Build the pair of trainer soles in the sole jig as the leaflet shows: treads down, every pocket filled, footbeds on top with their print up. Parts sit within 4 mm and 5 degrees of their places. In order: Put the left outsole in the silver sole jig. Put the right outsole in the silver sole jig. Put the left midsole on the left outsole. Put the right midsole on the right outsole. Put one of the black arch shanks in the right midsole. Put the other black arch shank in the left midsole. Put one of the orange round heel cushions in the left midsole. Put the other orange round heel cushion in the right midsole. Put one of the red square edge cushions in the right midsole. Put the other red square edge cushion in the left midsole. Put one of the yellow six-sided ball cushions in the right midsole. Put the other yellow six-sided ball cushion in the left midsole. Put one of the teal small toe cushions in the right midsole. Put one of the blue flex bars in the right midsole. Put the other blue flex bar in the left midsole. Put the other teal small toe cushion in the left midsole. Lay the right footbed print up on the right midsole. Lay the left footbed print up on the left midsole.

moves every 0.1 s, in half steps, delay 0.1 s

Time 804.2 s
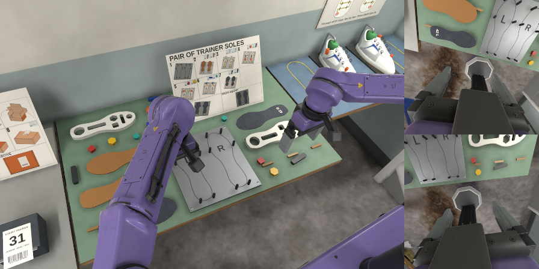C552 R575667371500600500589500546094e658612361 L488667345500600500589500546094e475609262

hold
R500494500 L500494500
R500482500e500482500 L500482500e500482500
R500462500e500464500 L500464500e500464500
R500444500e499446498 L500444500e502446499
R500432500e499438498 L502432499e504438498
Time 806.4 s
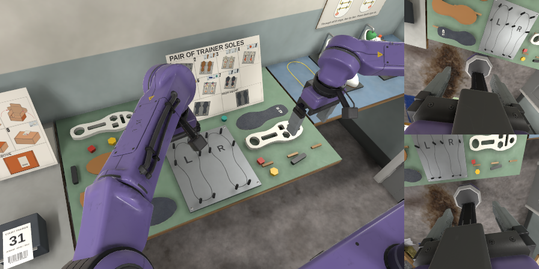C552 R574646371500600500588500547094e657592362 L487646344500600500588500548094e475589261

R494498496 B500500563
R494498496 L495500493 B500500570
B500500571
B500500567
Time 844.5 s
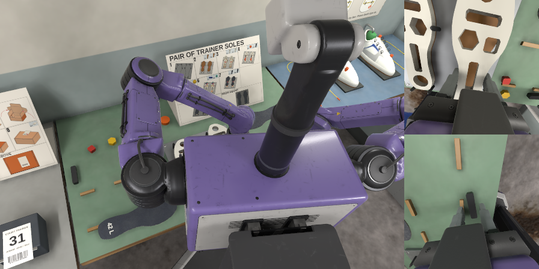C552 R608736406500600500556500417036e660626370 L538729398500600499592501539056e465632395

R500500500500502500500 L500506500
hold
hold
hold
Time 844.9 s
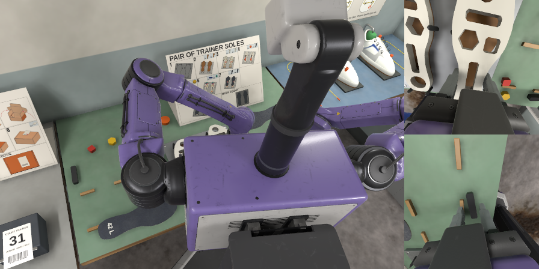C552 R608736406500600500555500417036e660626370 L538730398500600499592500540056e465633395

hold
hold
hold
L499500498
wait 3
R497506499500498500500 L498502501502500499500
R495516498 L496506502502502499500
R495524498 L496518502
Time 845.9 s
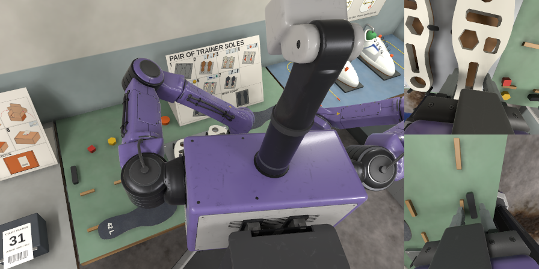C552 R608736406500600500555500416036e660626371 L538730398500600499592500540056e465633395

R495526498 L498530501
R497522499 L498540501e505528502
R497516499 L500542500e505532502
R499510498 L500534500502500499500
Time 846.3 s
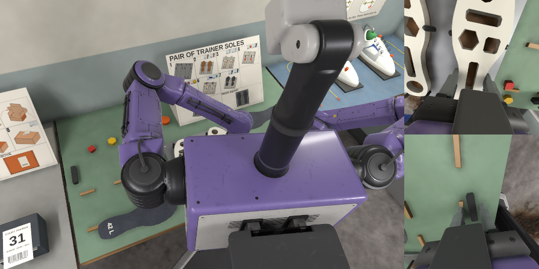C552 R607740406500600500556500417036e659627373 L537735398500600500592500539056e466635395

L500522500
R500502500
hold
hold
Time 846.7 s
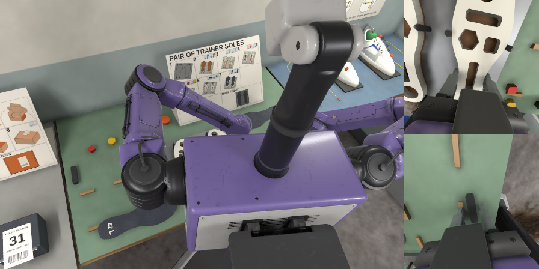C552 R607741406500600500555500417036e658628374 L537738398500600501592499539056e466638395

R500500500500500500464 L500500500500500500512
hold
hold
hold
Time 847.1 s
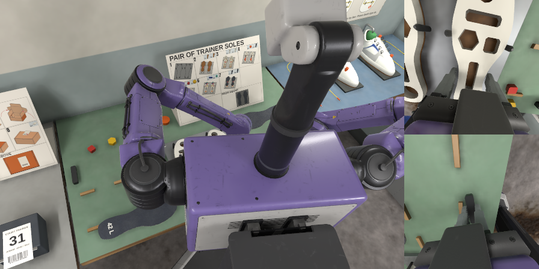C552 R607741406500600500555500417017e658628374 L537738398500600500592499539068e466639395

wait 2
R500486500 L500488500
R500470500 L497474499
R496444500500498500500 L493454499
R488424496500494500500 L483442496
R472422496499484498500 L455444495e447456487
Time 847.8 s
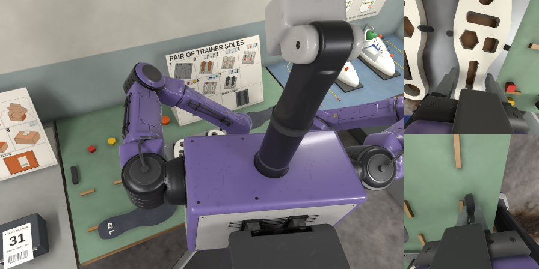C552 R607738406500600500556500417017e660627372 L537735398500600500592499539068e465636395

R454434493499474498500 L421454492e420464479
R434458493497464499500 L388472491e394472469
R419478493500456500500 L365486487498500501468e378480456
R409492490498450501500 L354494487e368484443
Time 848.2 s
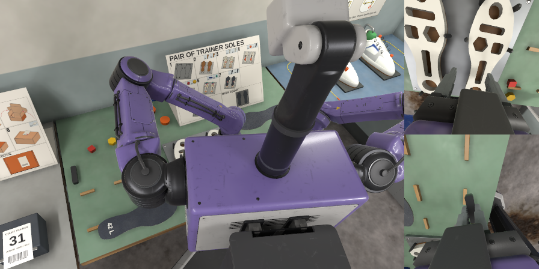C552 R603728406500600501562500422017e659621371 L530728397501600501592499539068e455630392

R405498490500446500500 L350498484e364490429
R404498488498444501500 L350500483501502502500e365494415
R401500487499444503500 L348500483e370500401
R402500489499446503500 L346502484
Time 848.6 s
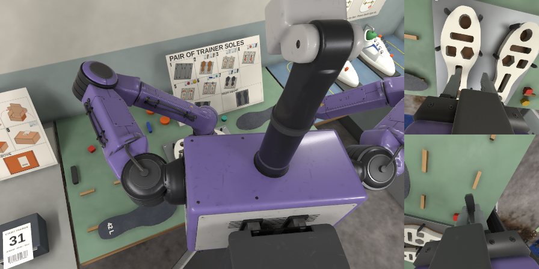C552 R589726404501600500582499443017e649617383 L506727395501600500592499539036e435628383

R402500489501446502500 L346500484
R404500488501446502500 L348500483
R404500488501446502500 L348500483e401524346
R404498488500446500500 L348502483498502501500e413542333
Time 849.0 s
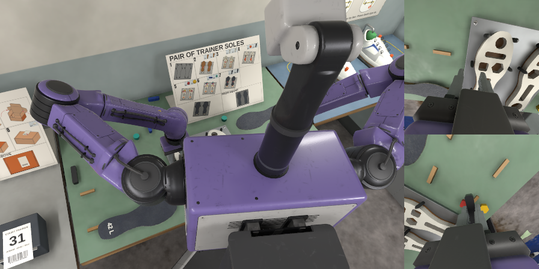C552 R574726403501600500595499469017e636616393 L483727392501600501593499538036e416628364

R404498488500446500500 L348502483
R404500488498446501500 L348502483
R402500489499444503500 L348502483
R404500488499444503500 L347502481
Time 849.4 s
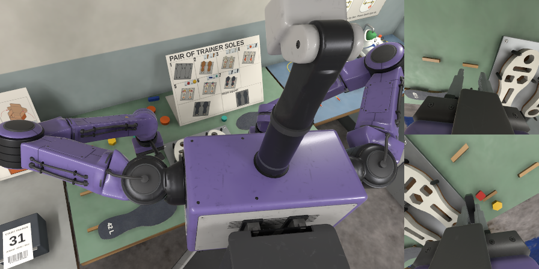C552 R559726401501600500600499496017e622616400 L460727390501600501593499537036e404635338

R407500489501446502500 L347504481
R413504489500450500500 L347504481
R421508492500456500500 L345504482
R440516492500468500500 L344502480497502503500
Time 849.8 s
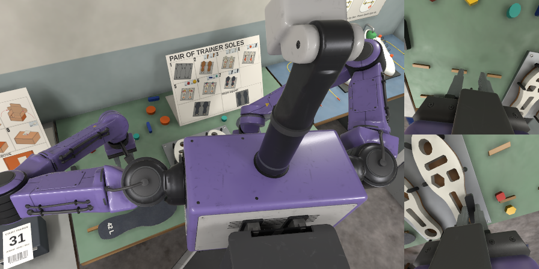C552 R545726399501600500597499525017e609617404 L438727387501600501593498537036e404647314

R462522496501478502500 L343502483
R480522498501488502500 L343502483
R491522499 L346504484
R497516499 L359516485
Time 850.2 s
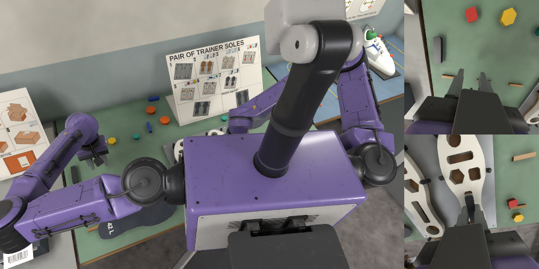C552 R538729398501600500592499539017e601620405 L415727385501600500593499536036e407653303

R500512500 L379528485
L413538489
L445538493e499504507
L472534496
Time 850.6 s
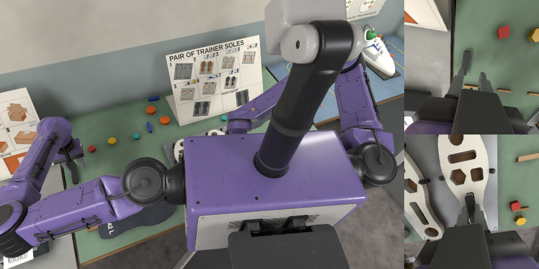C552 R537731398500600500592500540017e600621406 L396730382501600500593499536036e407654302

L489526500
L496518500
R500500500 L500512500
hold
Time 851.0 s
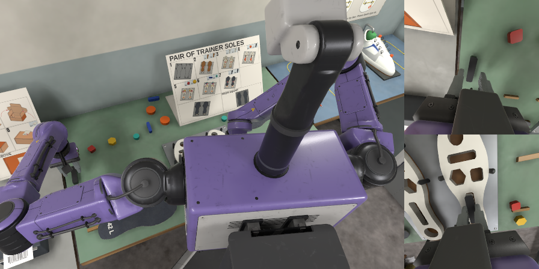C552 R537731398500600500592500540017e600621406 L393735382500600500593500536036e407654304

L500504500
hold
hold
hold
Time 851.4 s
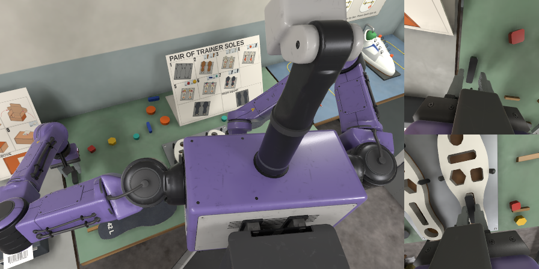C552 R537731398500600500592500540017e600622406 L392736382500600500593500536036e407654304

R502502499 L500508500
R503504501 L498516501502502499500
R503508501498500501500 L498524501
R503512501 L498526501
R500514500 L500522500
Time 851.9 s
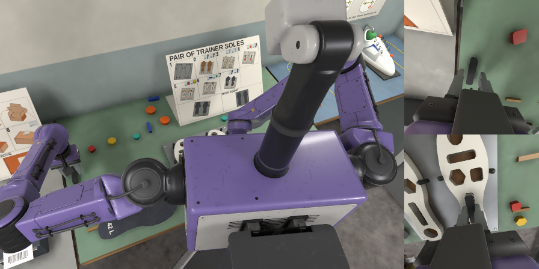C552 R537732398500600500592500540017e600622406 L392738382500600500593500536036e407654304

R500514500 L500516500
R500512500 L500510500
hold
R500506500
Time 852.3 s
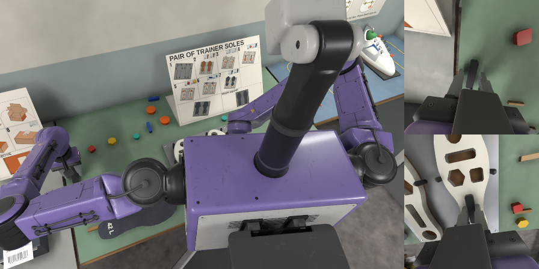C552 R537734398500600499592500540017e600623406 L392741382500600500594500535036e406654306

hold
hold
R500500500500500500510 L502500499500500500464
R500500500500500500507
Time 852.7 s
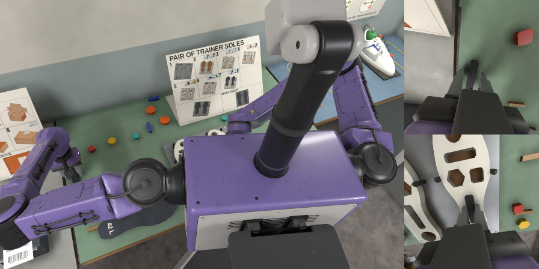C552 R537735398500600499592500540017e600624406 L392741382500600500594500535036e406654306

hold
hold
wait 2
R502488499 L500486500
R502472499 L500472500
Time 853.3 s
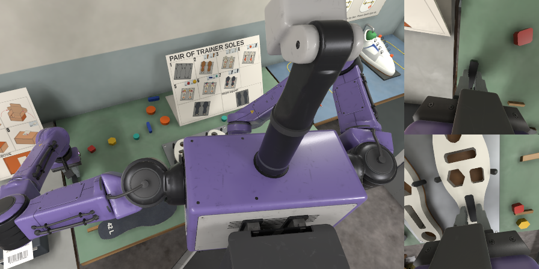C552 R537735398500600499592500540024e600624406 L392741382500600500594500535017e406654306

R504442500500502500500 L507446501
R507420501500506500500 L517426499
R518408506500512500500 L545422499e510508472
R529412507500520500518 L573432498e509506475
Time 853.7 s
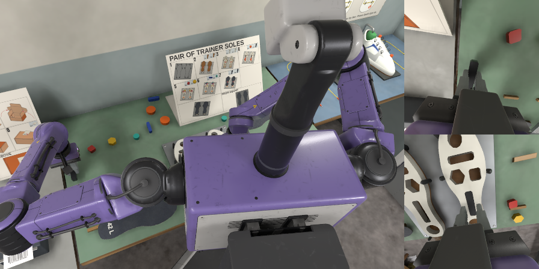C552 R538727398500600500592500538024e602620405 L393733382500600501594500535017e407654303

R544434512500532500500 L604454500498498501500e505500485
R557458517500542500500 L628474501e500496496
R570480523500552500500 L643488501
R579492523500558500500 L650496502499498498500
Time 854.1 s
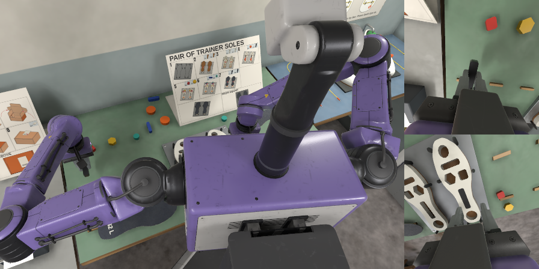C552 R544717400500600500597501523042e611613401 L408726382499600500593501536017e408655300

R584498525499562498500 L652498501
R587500527499564498500 L653500499
R587500527499564498500 L653500499499498498500
R587500527500564500500 L653500499
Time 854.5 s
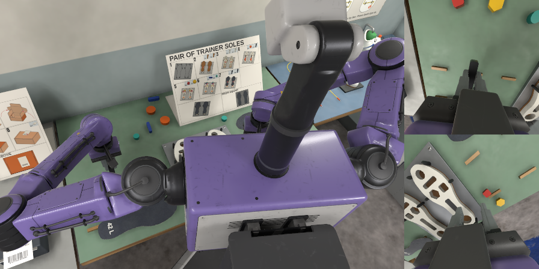C552 R557716404500600500600500491042e623612398 L431726383499600500593501537017e406652304

R587500527500564500500 L653500499
R588500528502564499500 L653500499499498498500
R589500526499564498500 L652500500
R590500528499566498500 L652500500
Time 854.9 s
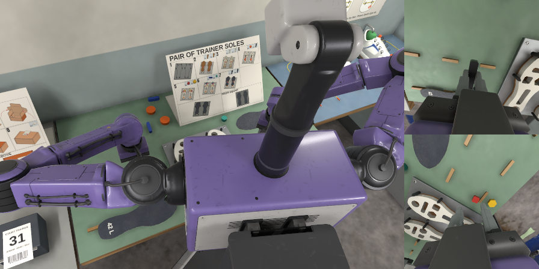C552 R570716409499600500591501458042e635612392 L454726384499600500592501538017e403643321

R587500527499566498500 L653500499499498498500
R585500527499564498500 L653500499
R579500523501558497500 L655500498
R571500520500550500500 L653502499501498497500e611470666
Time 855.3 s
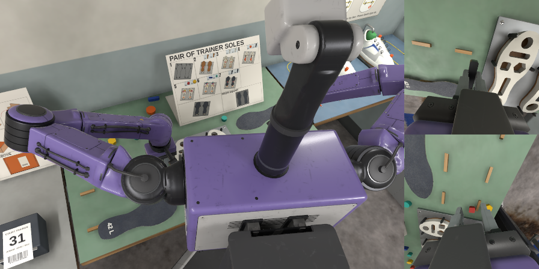C552 R583716413500600500572500430042e645614384 L476726384499600500592501539017e408631350

R554500516500540500500 L646506497e617490644
R537500511500528500500 L634510498e615506619
R520500507 L605516497
R510500502 L571520499
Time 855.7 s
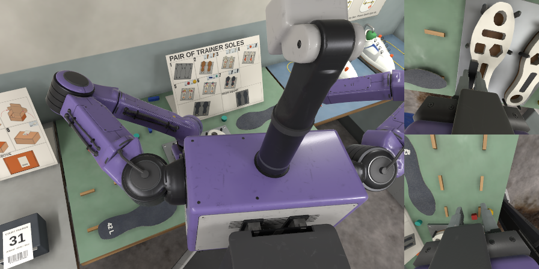C552 R591716415500600500557500418042e651616379 L495727384499600500592501540017e425628374

L539522501
L518520501
L507516501
R500500500 L503512501
